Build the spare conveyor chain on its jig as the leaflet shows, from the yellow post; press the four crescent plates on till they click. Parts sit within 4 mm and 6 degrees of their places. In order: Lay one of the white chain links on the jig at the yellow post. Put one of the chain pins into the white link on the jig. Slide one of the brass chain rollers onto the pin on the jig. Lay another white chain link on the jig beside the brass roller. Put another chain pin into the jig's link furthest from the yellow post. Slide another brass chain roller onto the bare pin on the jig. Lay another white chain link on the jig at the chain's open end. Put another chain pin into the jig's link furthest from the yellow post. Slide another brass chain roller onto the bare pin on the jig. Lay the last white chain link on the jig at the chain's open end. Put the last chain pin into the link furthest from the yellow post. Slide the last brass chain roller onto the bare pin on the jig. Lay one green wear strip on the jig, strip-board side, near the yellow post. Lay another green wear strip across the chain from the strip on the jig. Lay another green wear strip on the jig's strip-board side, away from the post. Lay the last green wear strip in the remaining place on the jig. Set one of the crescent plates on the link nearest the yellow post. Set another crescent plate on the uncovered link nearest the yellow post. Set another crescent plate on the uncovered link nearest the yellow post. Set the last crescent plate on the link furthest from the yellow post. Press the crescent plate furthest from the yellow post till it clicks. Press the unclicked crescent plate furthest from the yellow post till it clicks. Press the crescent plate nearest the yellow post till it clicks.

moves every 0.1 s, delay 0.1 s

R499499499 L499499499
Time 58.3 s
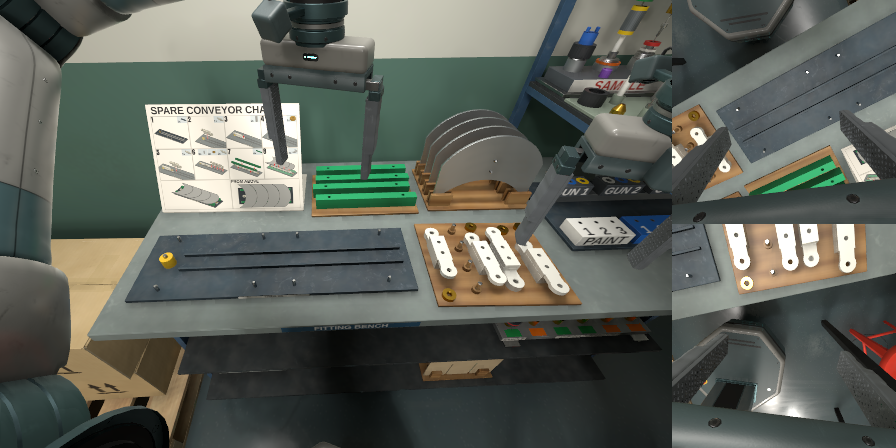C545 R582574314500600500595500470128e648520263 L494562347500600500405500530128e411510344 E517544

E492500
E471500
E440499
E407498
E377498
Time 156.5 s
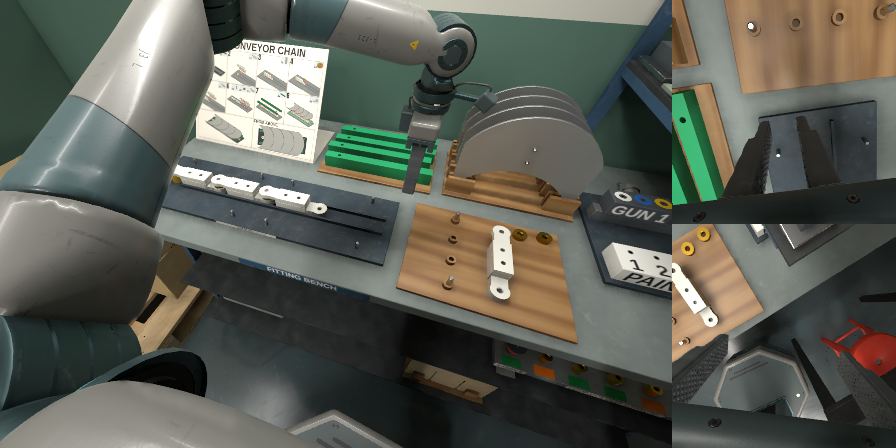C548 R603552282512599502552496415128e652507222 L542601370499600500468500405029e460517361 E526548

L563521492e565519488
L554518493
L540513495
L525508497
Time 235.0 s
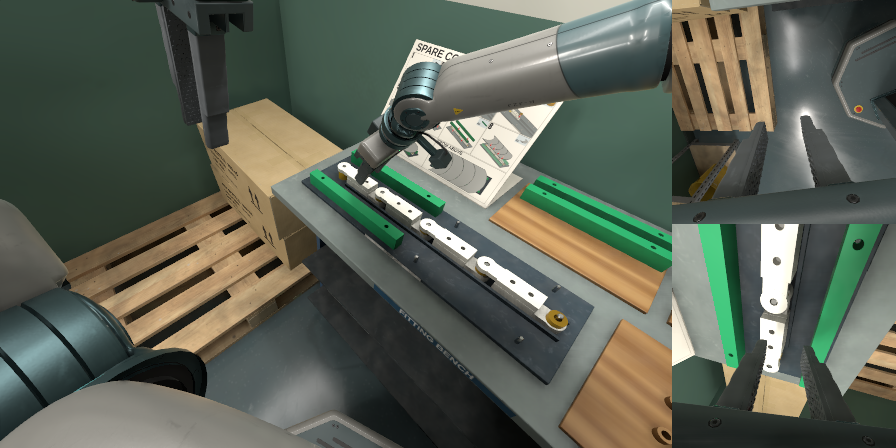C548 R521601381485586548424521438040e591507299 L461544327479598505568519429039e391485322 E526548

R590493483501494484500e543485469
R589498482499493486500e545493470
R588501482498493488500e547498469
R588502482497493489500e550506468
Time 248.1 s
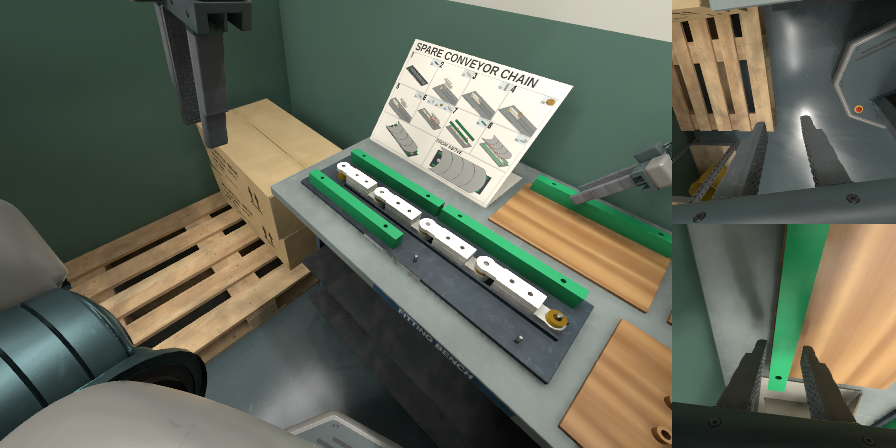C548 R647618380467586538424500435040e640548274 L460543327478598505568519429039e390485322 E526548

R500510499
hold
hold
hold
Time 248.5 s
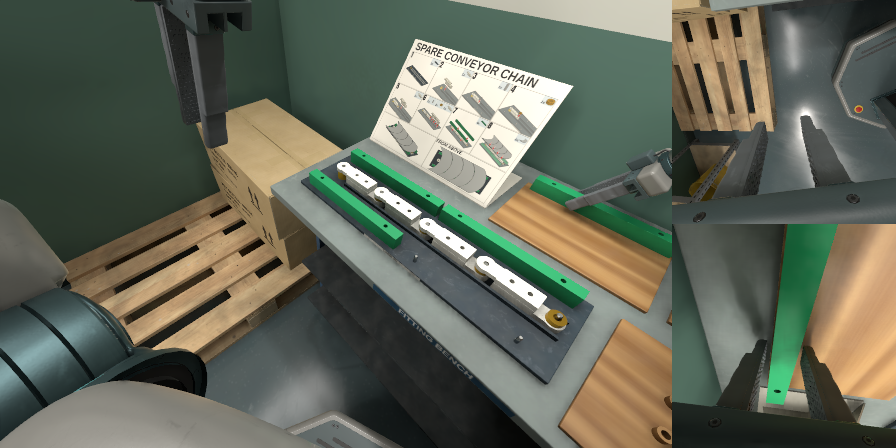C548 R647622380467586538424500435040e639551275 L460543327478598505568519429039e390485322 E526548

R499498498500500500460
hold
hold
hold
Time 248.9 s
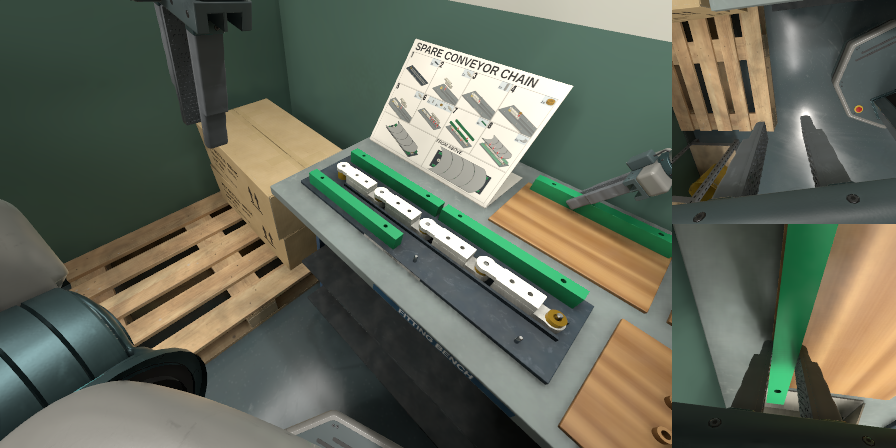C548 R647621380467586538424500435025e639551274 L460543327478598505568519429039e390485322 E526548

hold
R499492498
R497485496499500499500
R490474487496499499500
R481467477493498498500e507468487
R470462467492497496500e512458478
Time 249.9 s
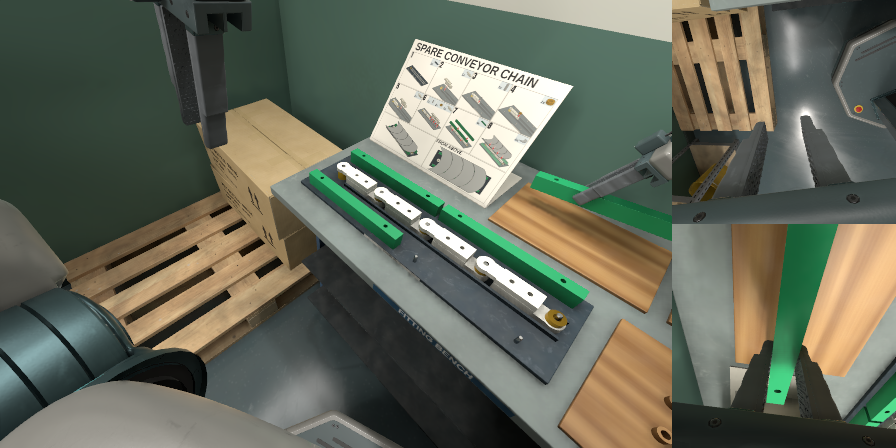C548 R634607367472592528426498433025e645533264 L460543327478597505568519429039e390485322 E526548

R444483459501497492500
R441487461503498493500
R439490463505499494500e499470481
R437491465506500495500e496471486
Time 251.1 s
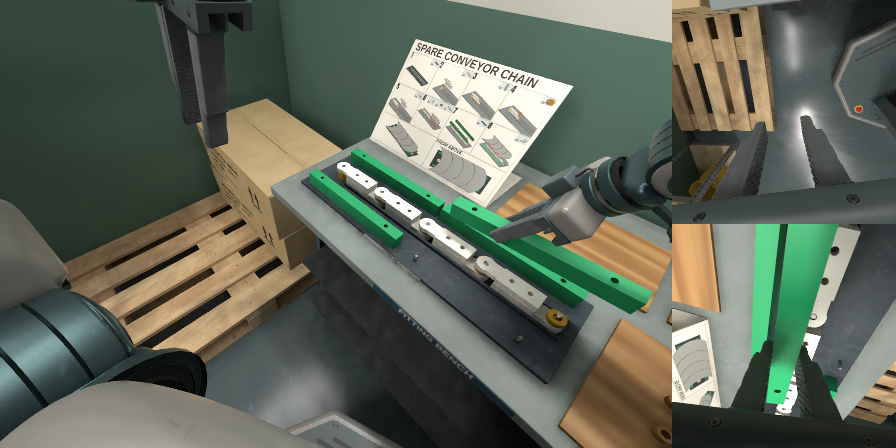C548 R572599335481589542426515435025e642506253 L461543328478598505568519429039e391485322 E526548

R447517480496500511500e491514527
R460521484496500509500e494520524
R473524488496500506500e497523521
R485525492498500504500e499523516
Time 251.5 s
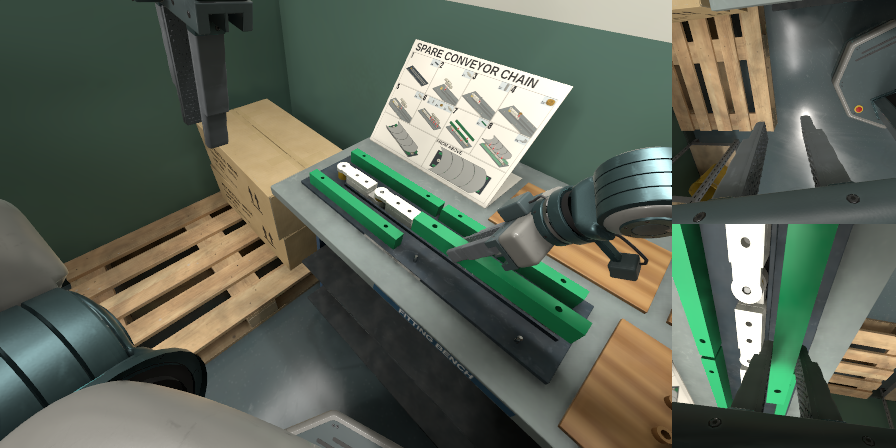C548 R554605328470587539424504435025e639510261 L461544328478598505568519429039e391485322 E526548

R493521496
R498514498
hold
hold
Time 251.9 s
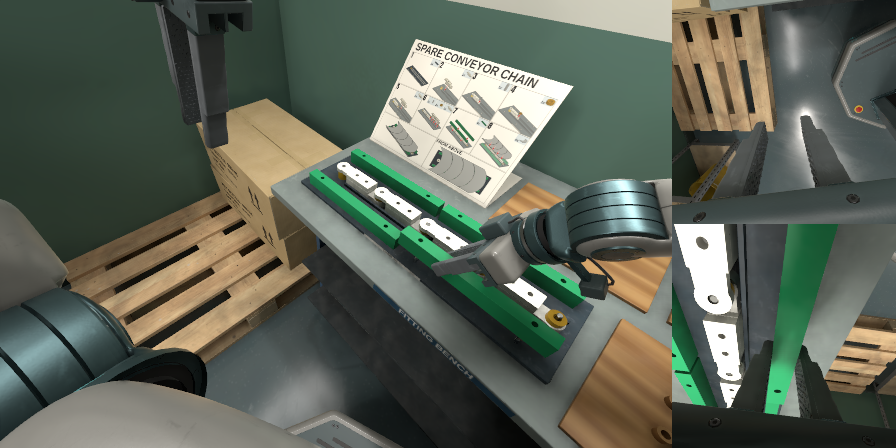C548 R549613326467586538424500435025e639517266 L461543328478598505568519429039e391485322 E526548

hold
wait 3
R501499498
hold
hold
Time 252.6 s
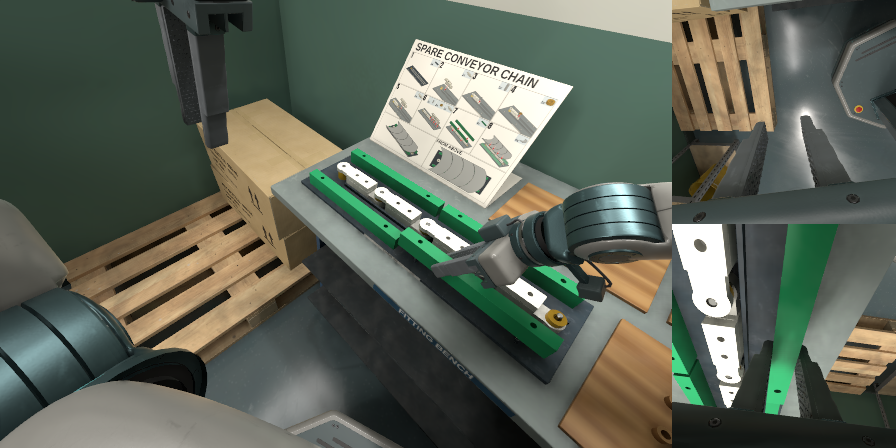C548 R550613327467586538424500435025e640518266 L461544328478598505568519429039e391485322 E526548

hold
hold
R500500499
R500502500501500500500
R501504500
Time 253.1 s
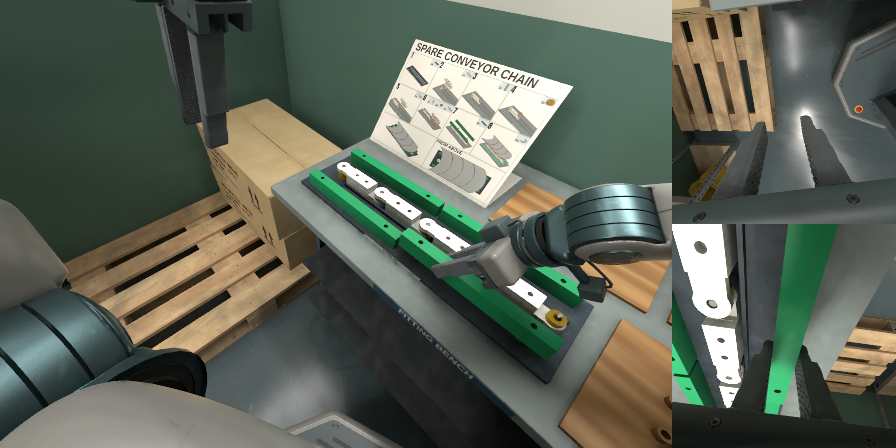C548 R550613326467586538424500435025e640518266 L461544328478598505568519429039e391485322 E526548

R501505500501500501500
R500505499
R500506499
R500505499
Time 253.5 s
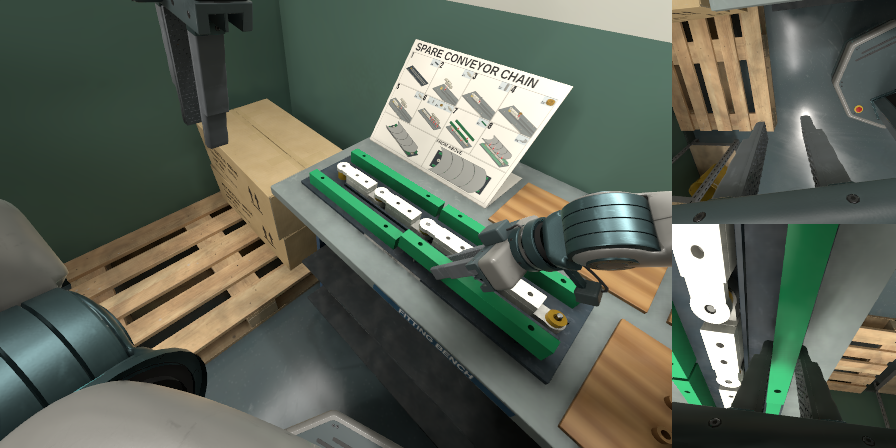C548 R550616327466586539424499435025e641521266 L461544328478598505568519429039e391485322 E526548

R500506499501500500500
R500506500
R500506500
R500506500
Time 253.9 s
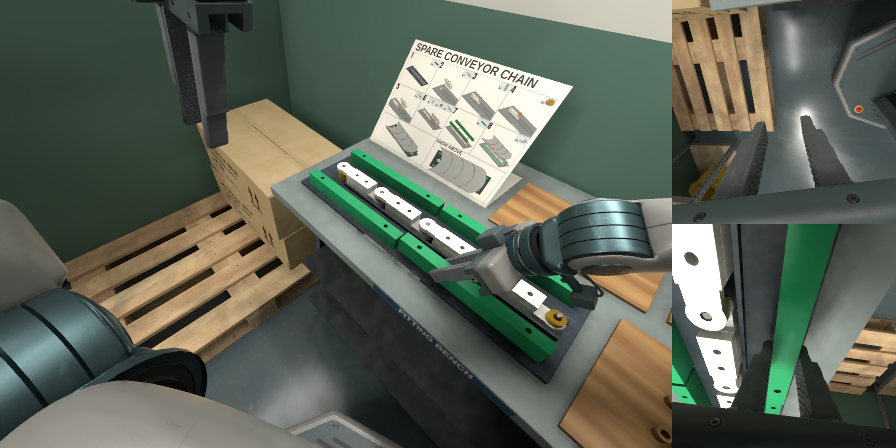C548 R550618327466586539424500435025e641523266 L461544328478598505568519429039e391485322 E526548

R500506500
R500505500
Re499502502
hold
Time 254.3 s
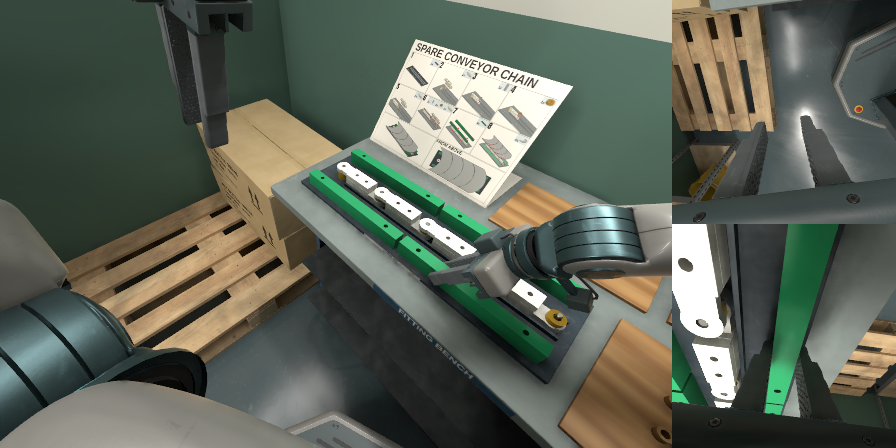C548 R550620327467586538424500435025e641525267 L461544328478598505568519429039e391485322 E526548

hold
hold
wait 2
E489501
E465504
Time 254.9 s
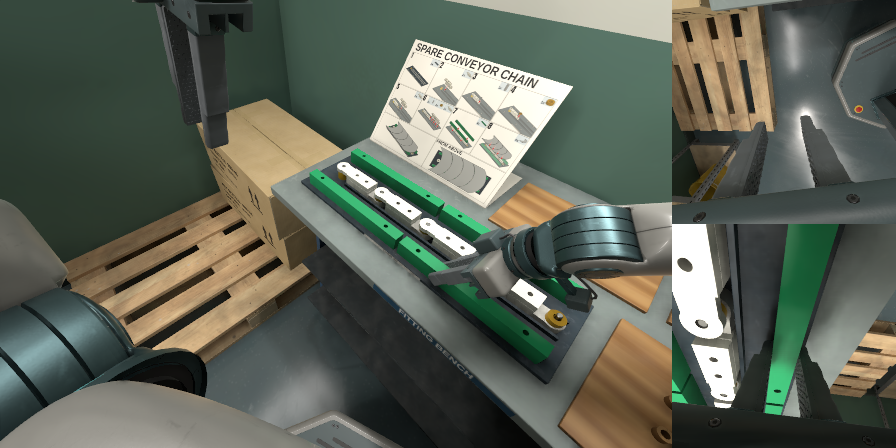C548 R550620327467586538424500435025e641525268 L460544328478598505568519429039e391485322 E526548

E432507
E398510
E370513
E353515
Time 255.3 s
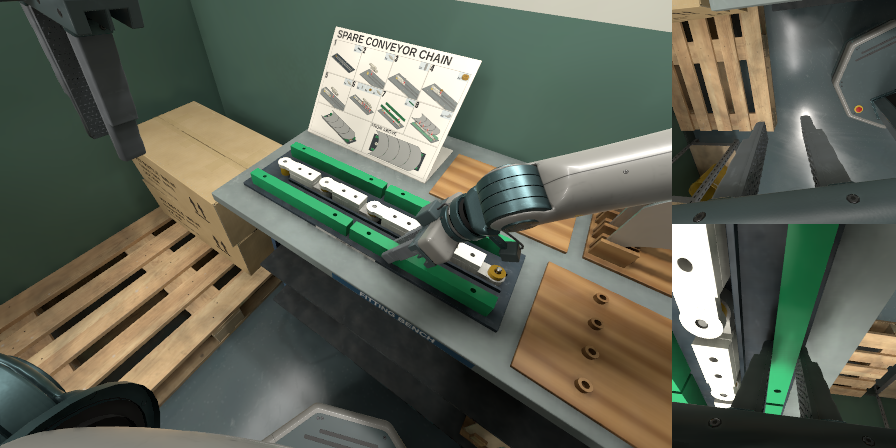C550 R521620337457586527446500416025e625524306 L435543313478598499585519451039e369484288 E509549

E347515
E354514
E372512
E401510
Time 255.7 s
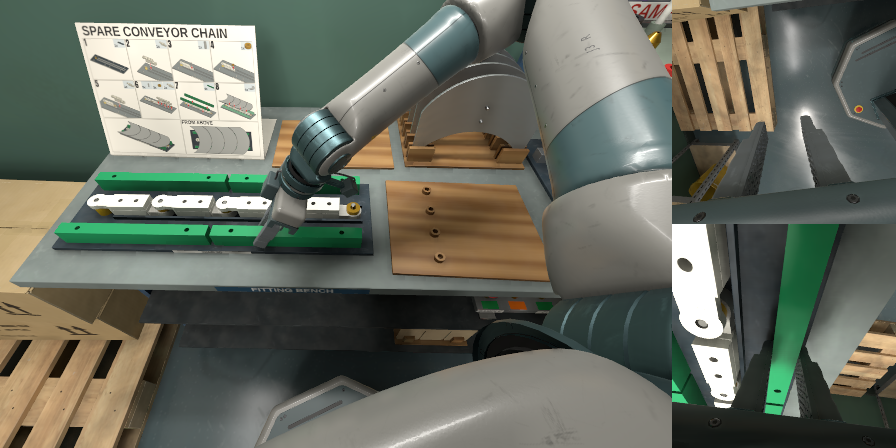C553 R454619330449586497505500400025e556523366 L399542260483598486598519511039e360483201 E473553

E437506
hold
hold
hold
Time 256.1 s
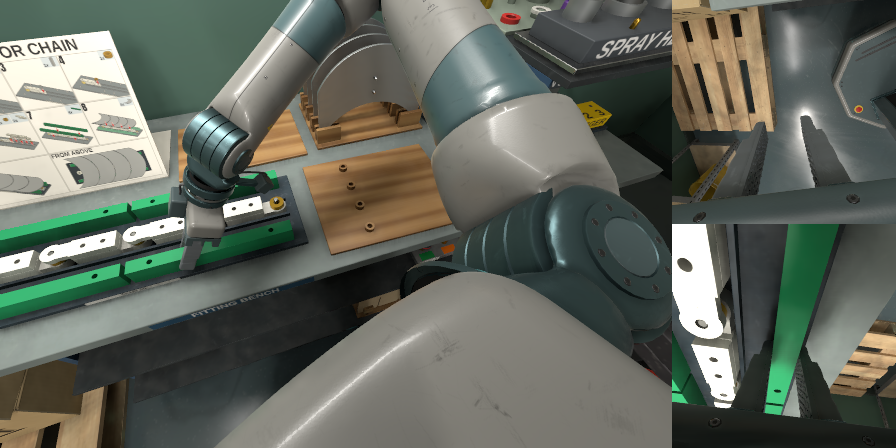C555 R429618314452586484532500405025e517523377 L395541232487598482591519537039e374483165 E457554

hold
hold
hold
R500500500500500501515
hold
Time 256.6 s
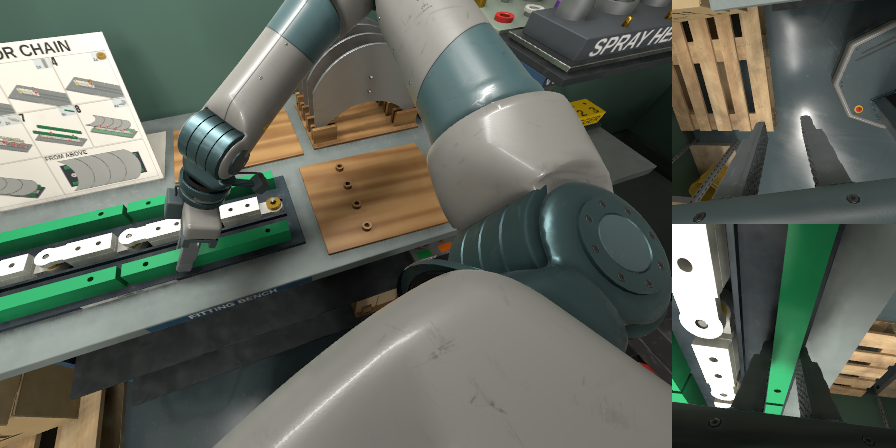C555 R428618314452586483533500406026e516523377 L395541231487598482591519538039e374483164 E457554

hold
hold
hold
R501495499
R501490499
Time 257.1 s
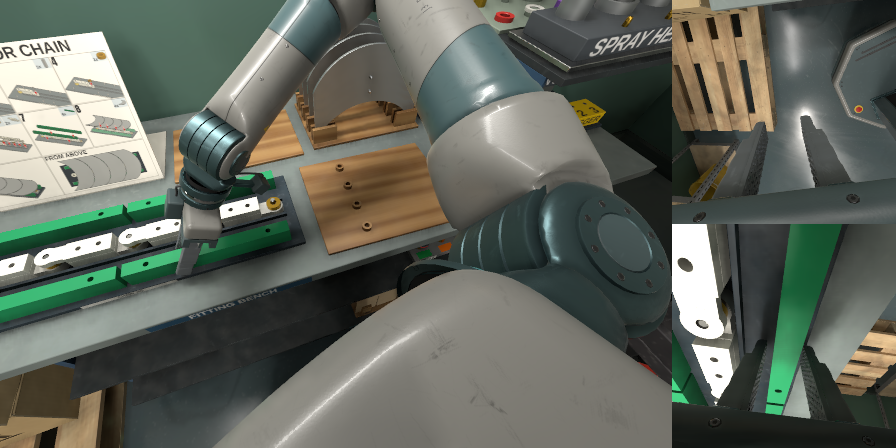C555 R428618314451586483533500406040e517523377 L395541231487598482591519538039e374483164 E457554

R501480499
R501473499e506475494
R501471499e506473493
R501476499e504477493
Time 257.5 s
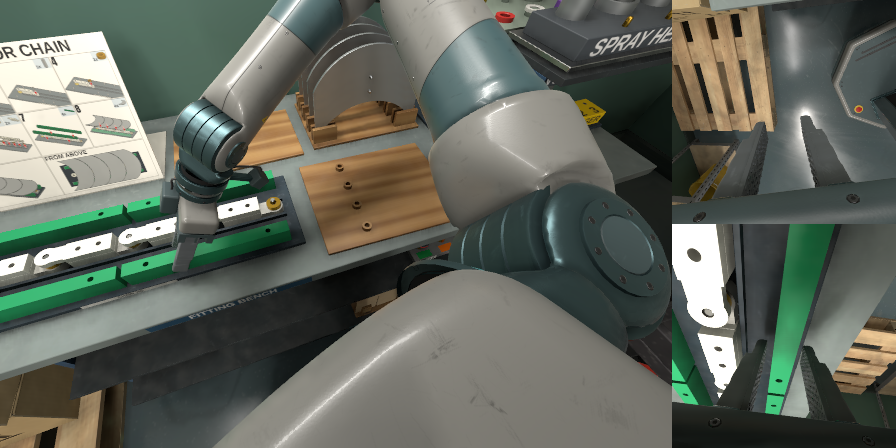C555 R428613314451586483533500406040e518519376 L395541231487598482591519538039e374483164 E457554

R501485499
R501493500
hold
hold
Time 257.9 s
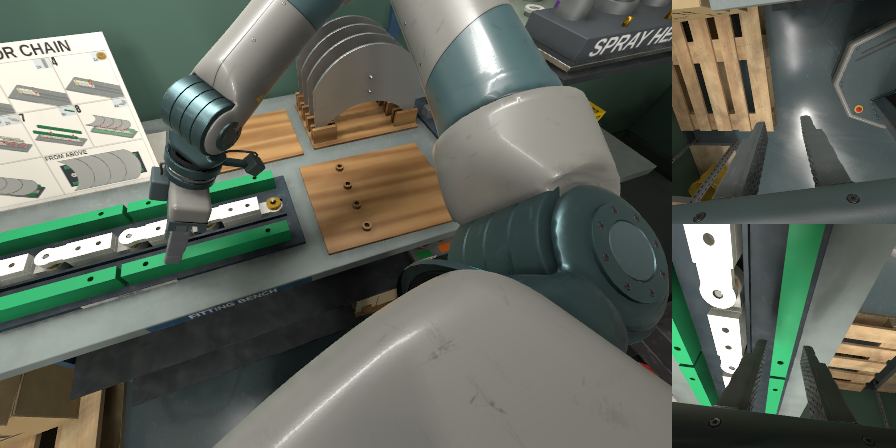C555 R428607314451586483533500406040e519513375 L395541231487598482591519538039e374483164 E457554

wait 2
R501498499 L501498499
R501495499e499496500 L501495500e499496502
R501490499e499491500 L501490500e499491502
R501485500e499487500 L501485500e499486502
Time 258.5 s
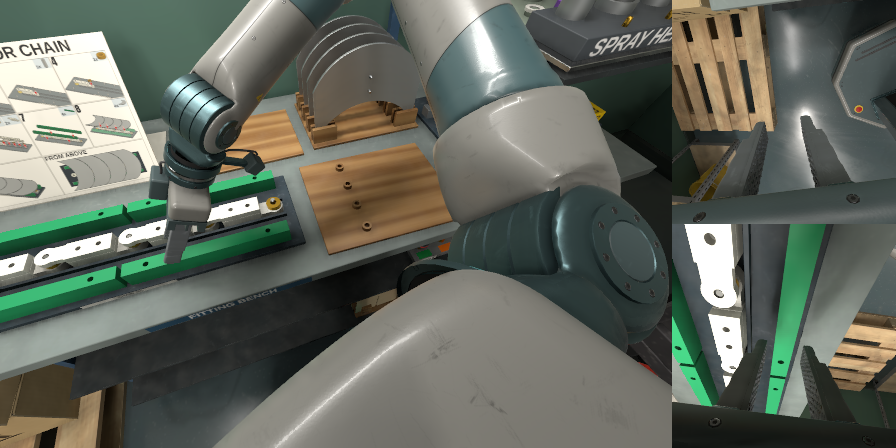C555 R428607314451586483533500406040e520513375 L395541231487598482591519538039e374483164 E457554

R501481500e499483500 L502481499e499482502
R501477500e499479500 L502477499e499478501
R501473499e499474500 L501473499e500474501
R501469499e500471499 L501469500e500472502
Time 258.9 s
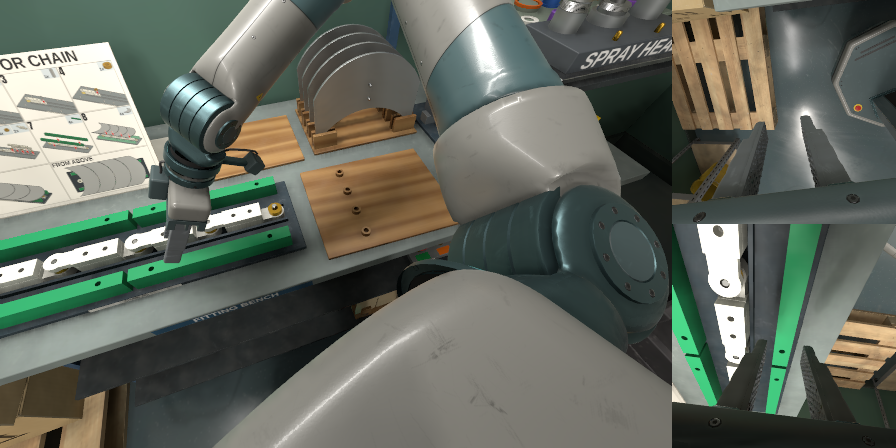C555 R428607314451586483533500406040e520513375 L395541231487598482591519538039e374483164 E457554

R501467499e501470499 L501467500e501472502
R501469500e501472499 L501469500e500473502
R501472500e500474500 L501472499e500474502
R501474500e499475500 L501474499e499474502
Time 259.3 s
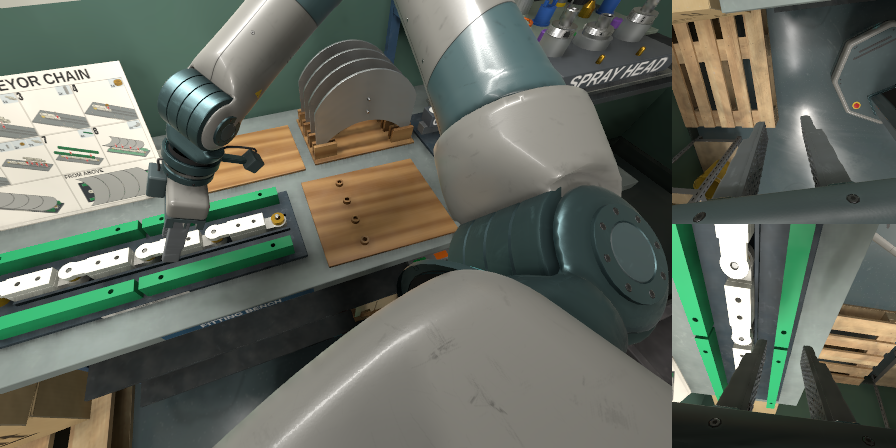C555 R428605314451586483533500406040e520511374 L395540231487598482591519538039e375482164 E457554

R501473500e499475500 L501473499e499474502
R501473499e499474500 L502472500e499473502
R501472499e499473500 L502472500e499473502
R501471499e499473500 L502471500e500473502
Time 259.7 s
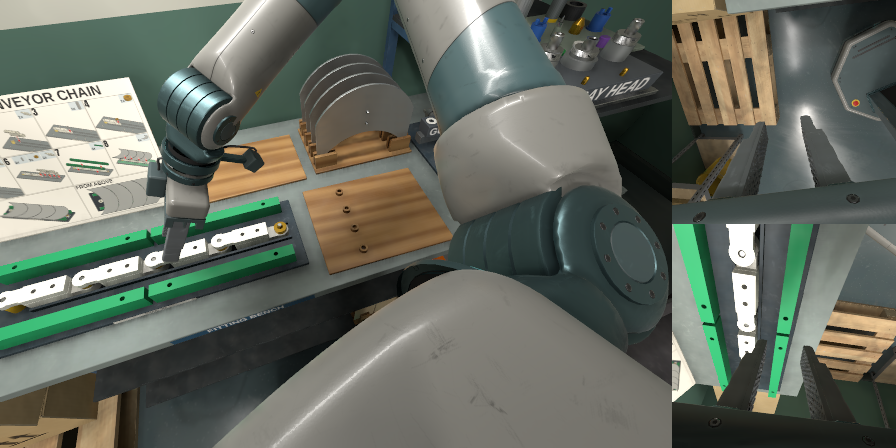C555 R428605314451586483533500406040e520512374 L395540231487598482591519538039e375482164 E457554

R501472500e500474500 L501472499e499474502
R501473500e499475500 L501473499e499474501
R501473500e499474500 L501473499e499473501
R501473499e499474500 L501473500e499473502
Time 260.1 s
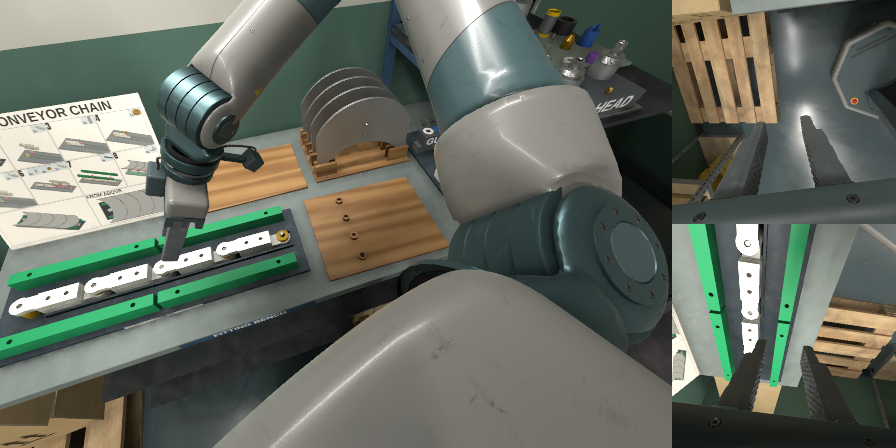C555 R428605314451586483533500406040e520511374 L395539231487598482591519538039e375482164 E457554

R501473499e499474500 L501473500e499473502
R501472499e499474500 L502472500e499473502
R501472500e499474500 L502472499e499473502
R501471500e500473500 L502471499e499473502
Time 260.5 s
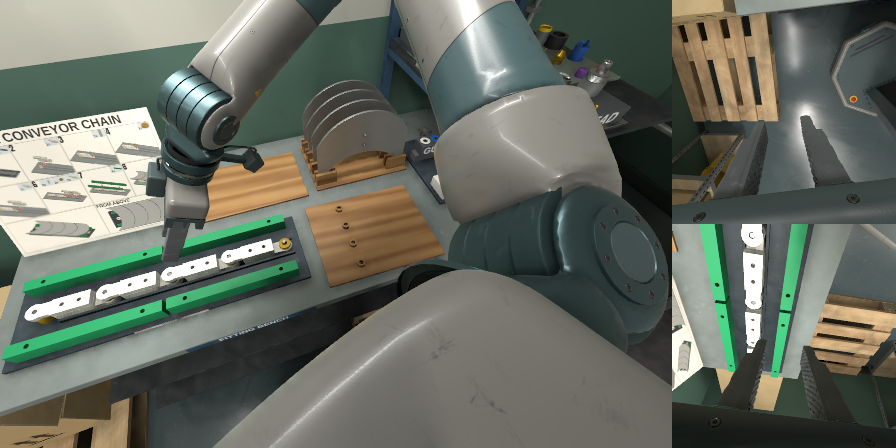C555 R428605314451586483533500406040e520511374 L395539231487598482591519538039e375482164 E457554

R502472500e499474500 L501473499e499473502
R502472499e499473500 L501472499e499472502
R501471499e499472500 L501471500e499472502
R501471499e499472500 L502470500e500472502
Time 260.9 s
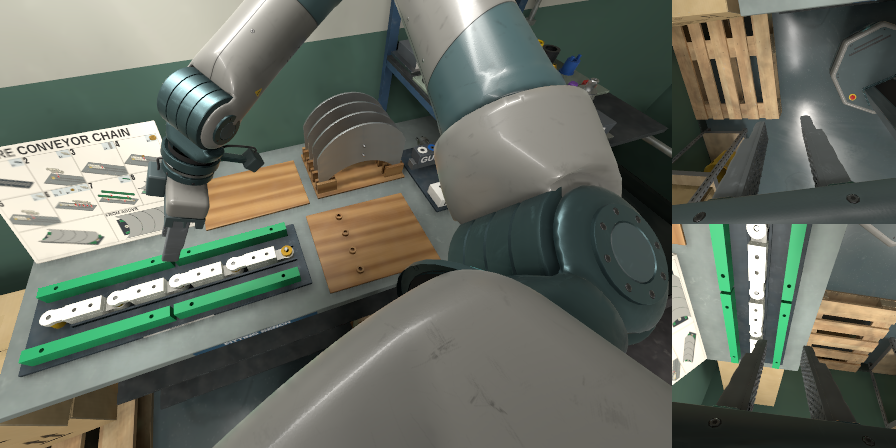C555 R428605314451586483533500406040e520512374 L395540231487598482591519538039e375482164 E457554

R501473499e499474500 L502472500e500473502
R501473500e499475500 L502473499e500474502
R501474500e499475500 L501474499e499474502
R501473500e499475500 L501474499e499474502
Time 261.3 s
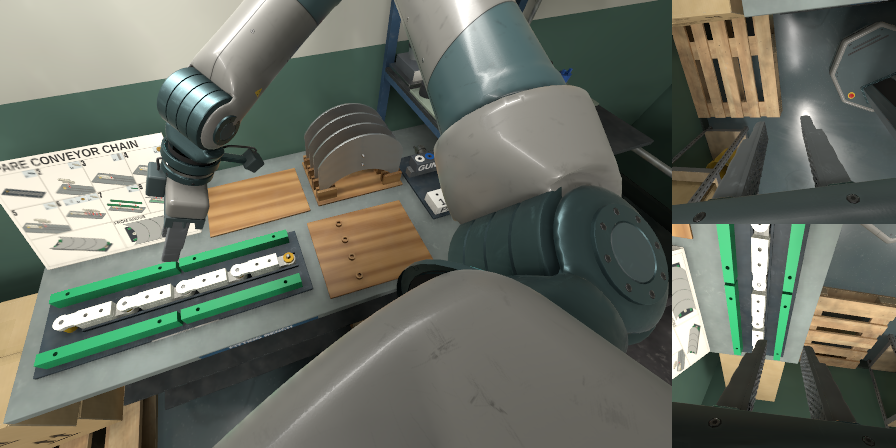C555 R428605314451586483533500406040e520511374 L395539231487598482591519538039e375482164 E457554

R501473499e499474500 L501473499e499474502
R502472499e499474500 L502472500e499474502
R502473499e499474500 L502472500e499474502
R502473500e499474500 L502473500e499473502
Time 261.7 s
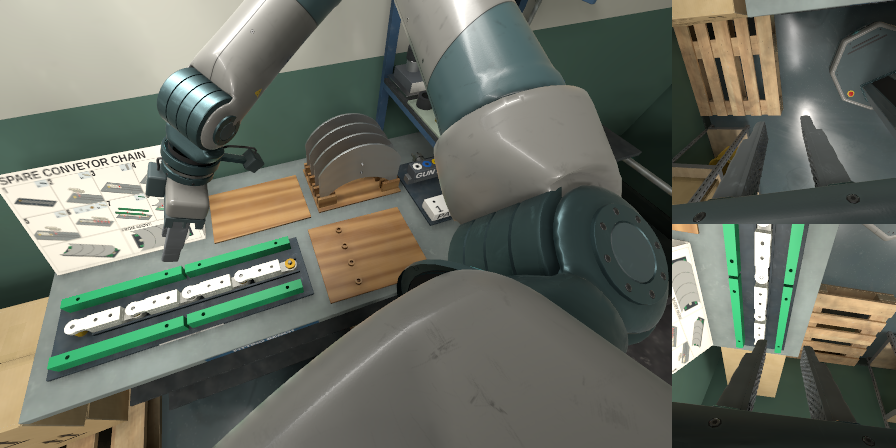C555 R428605314451586483533500406040e520511374 L395540231487598482591519538039e375482163 E457554

R501473500e499474500 L501473499e499473502
R501473500e499474500 L501473499e499473502
R501475499e498476501 L501475499e499474502
R501478499e497478501 L502478499e498475502
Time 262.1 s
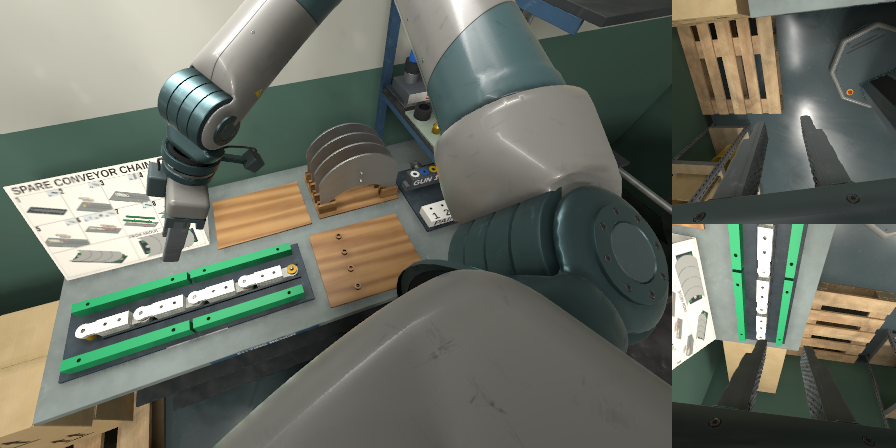C555 R428605314451586483533500406040e520511374 L395540231487598482591519538039e375482163 E457554

R502482499e497482501 L502482500e498479502
R502487499e498487501 L502486500e498485502
R502492499 Le499492502
hold
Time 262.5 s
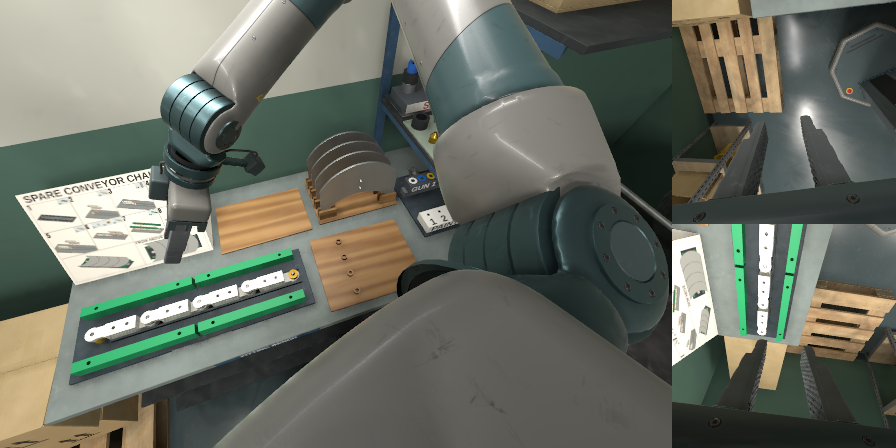C555 R428607314451586483533500406040e520513375 L395541231487598482591519538039e374483164 E457554

hold
R501498500
hold
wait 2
B501501504
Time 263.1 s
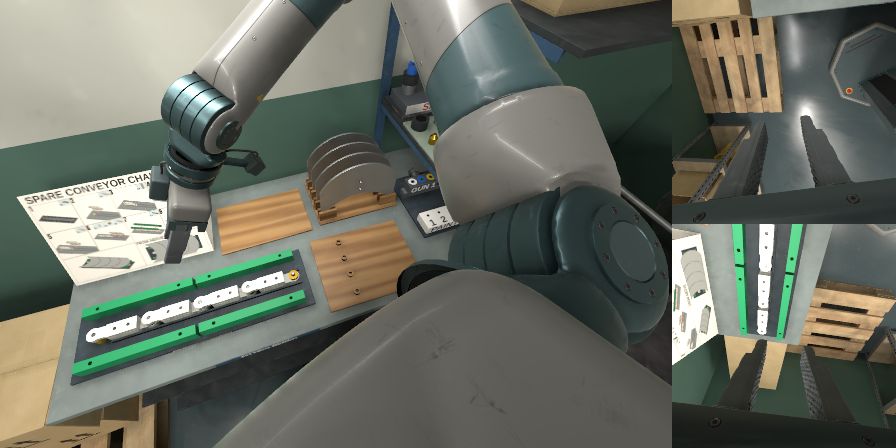C555 R428607314451586483533500406040e520513374 L395541231487598482591519538039e374483163 E457554

B504505517
B508510535
B512516551
B515519561
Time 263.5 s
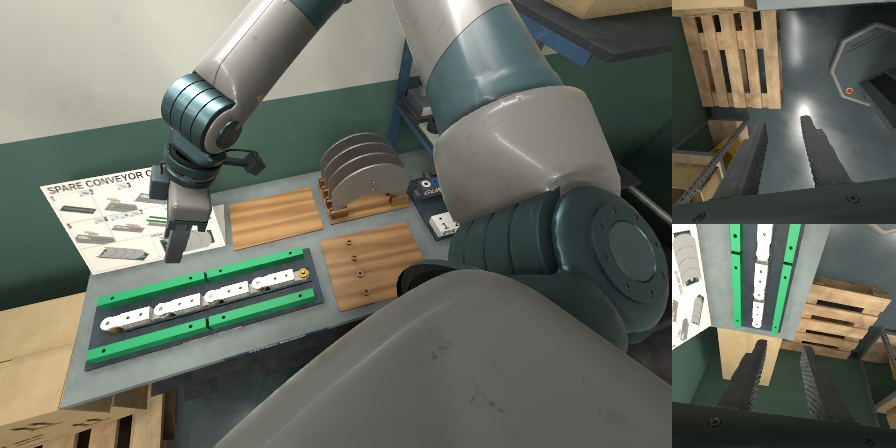C555 R427607314451585483533500406040e522513374 L394541231487597481591519538039e372483165 E457554

B516521566
B515520565
B513518558
B510513545
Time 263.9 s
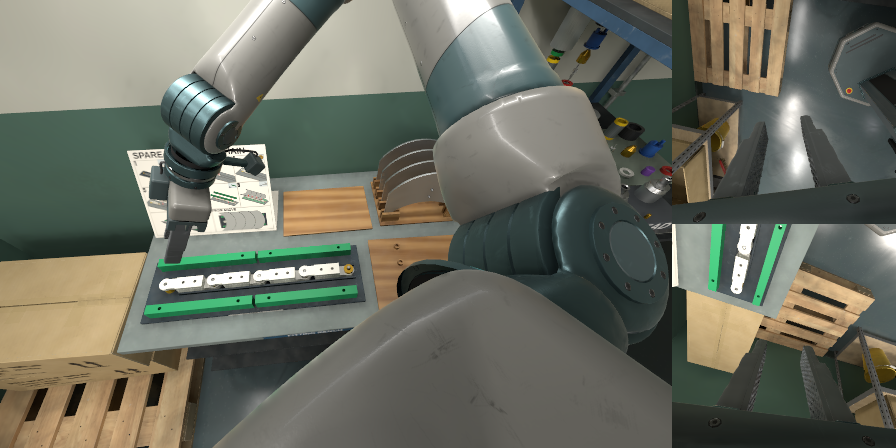C555 R429607314452586483533500406040e526513374 L395542231488598482591518538039e376483166 E457554

B506508527
hold
hold
L503498502
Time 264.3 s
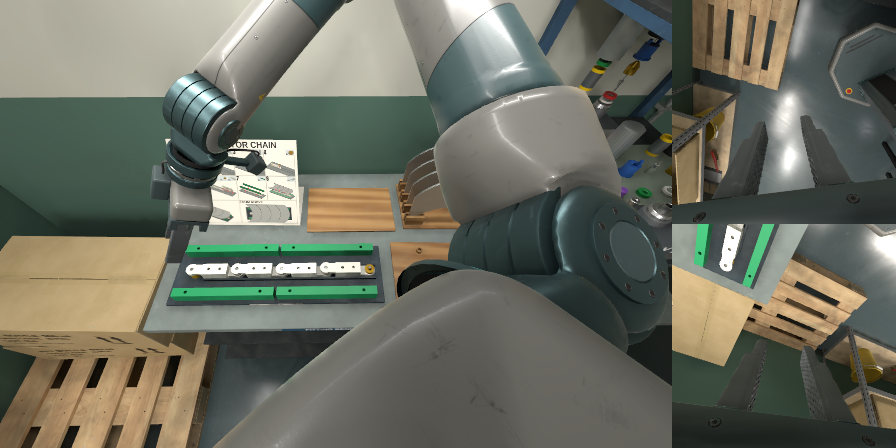C555 R429607314452586483533500406040e521513375 L396541231488598482591519538039e376482164 E457554

hold
hold
hold
hold
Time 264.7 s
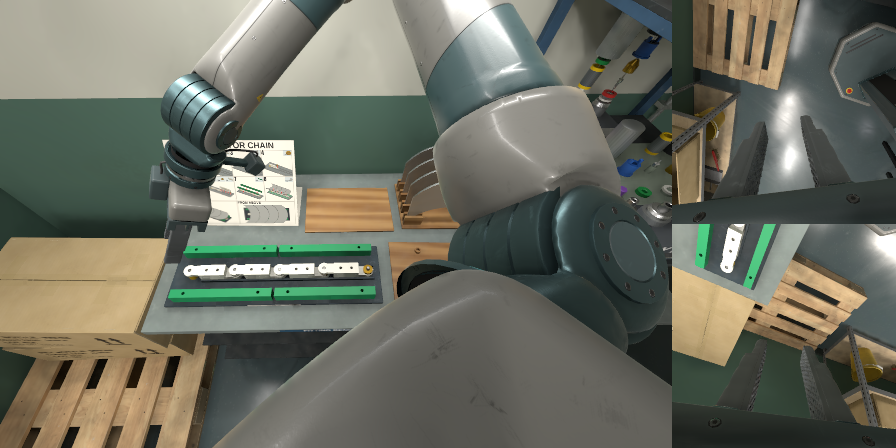C555 R428607314451586483533500406040e520513374 L395541231487597482591519538039e374483163 E457554

hold
hold
R494501500498500503490
R483503499495501507500
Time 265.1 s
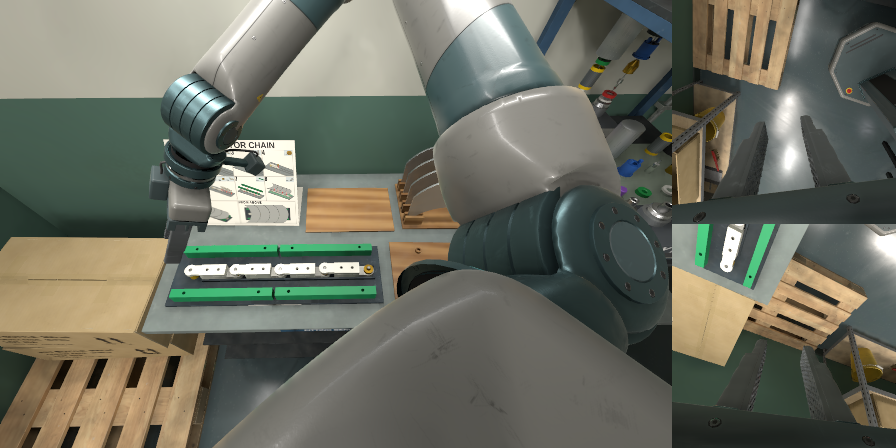C555 R428607314451586483533500406038e520513374 L395541231487598482591519538039e374483163 E457554

R466507498489502515500
R453510499483505521500
R451511503478508523500e515585519
R456509507476511522500e519590514
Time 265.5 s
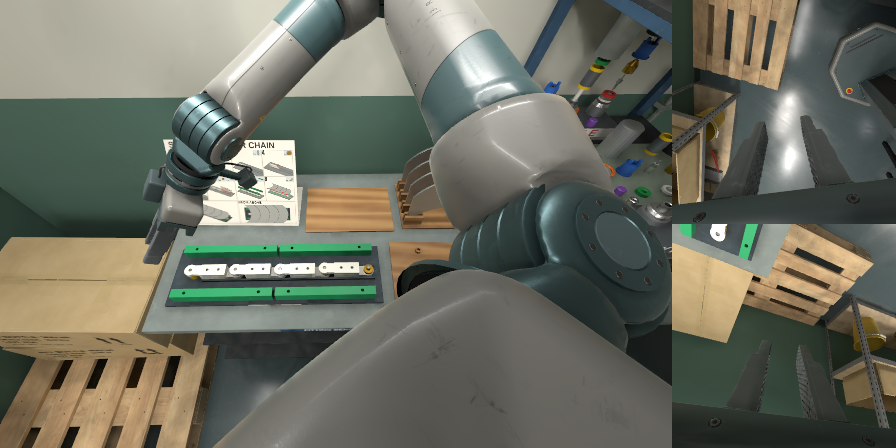C555 R416610313438574474531493405030e521526379 L395541231487598482591519538039e375483164 E457554

R464506510475513520500
R473504513473516517500
R479503517471518515500
R486502524468520512500
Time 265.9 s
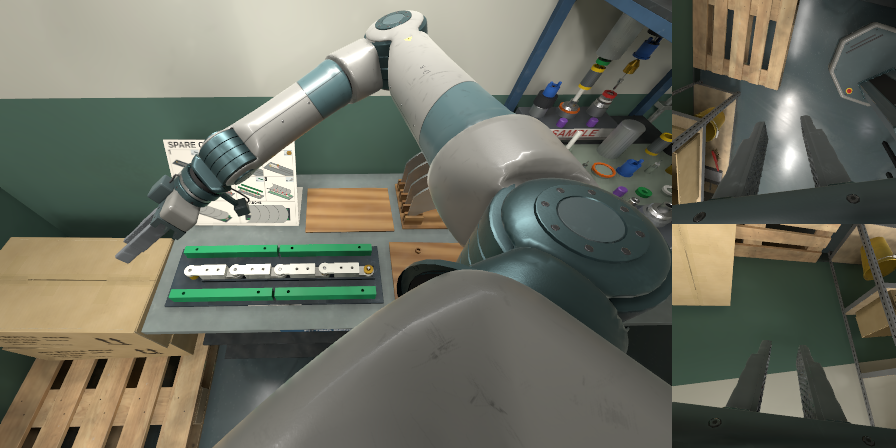C555 R404612316420550467520470407030e527555382 L395541231487598482591519538039e375483163 E457554

R492502530466521510500
R498500536464522507500e540579476
R504500539464523506500e540571473
R510499543464523504500e539565469
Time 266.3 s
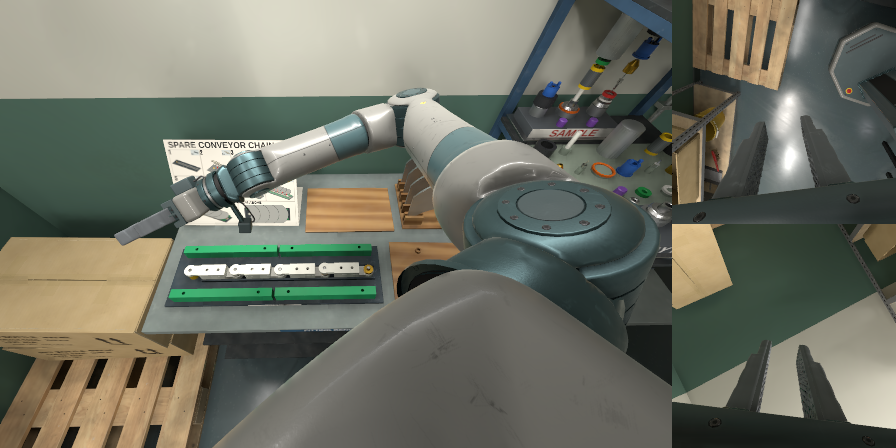C555 R400613326409529472504437423030e540585377 L395541231487598482591519538039e374483163 E457554

R515500546464523503500e539565463
R519500549464523502500e538566457
R524501552464524501500e535560455
R530502555464524501500
